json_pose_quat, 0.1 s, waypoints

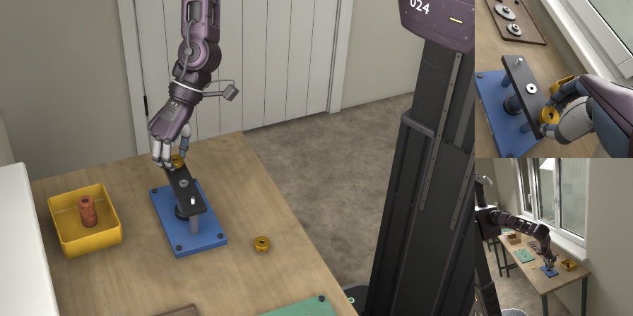R 366 -337 111, 0 1 -100, 99 15 0, 22, tips 12 22 104, 20 56 105, 5 57 105, -9 35 47, -18 35 43. Base. Camera 929 442 939, -51 -55 -65, -73 68 0
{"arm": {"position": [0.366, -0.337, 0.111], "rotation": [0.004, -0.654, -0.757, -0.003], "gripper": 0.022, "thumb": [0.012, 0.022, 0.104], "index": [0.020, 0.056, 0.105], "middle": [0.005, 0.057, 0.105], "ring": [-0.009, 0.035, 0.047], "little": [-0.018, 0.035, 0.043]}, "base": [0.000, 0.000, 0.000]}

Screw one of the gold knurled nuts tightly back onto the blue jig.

{"arm": {"position": [0.367, -0.337, 0.111], "rotation": [-0.001, -0.865, -0.501, -0.003], "gripper": 0.007, "thumb": [0.016, 0.047, 0.094], "index": [0.018, 0.045, 0.101], "middle": [0.005, 0.045, 0.101], "little": [-0.018, 0.034, 0.043]}}
